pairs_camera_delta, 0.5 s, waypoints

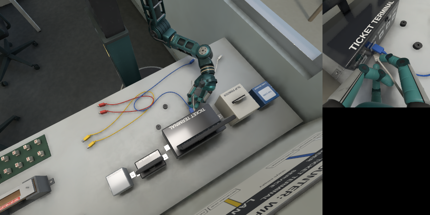R 161 -5 819, -31 89 34, -54 -46 70, 27, tips 0 30 107, 15 9 152, -15 9 153. Base. Camera 798, -5 -37 -93

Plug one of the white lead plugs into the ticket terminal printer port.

position x=+0 y=+0 z=+0 grip=-14 thumb thumb_x=+0 thumb_y=+0 thumb_z=+0 index index_x=-22 index_y=-12 index_z=-12 middle middle_x=+23 middle_y=-13 middle_z=-13 | base forward=+0 left=+0 turn_left=+0.0
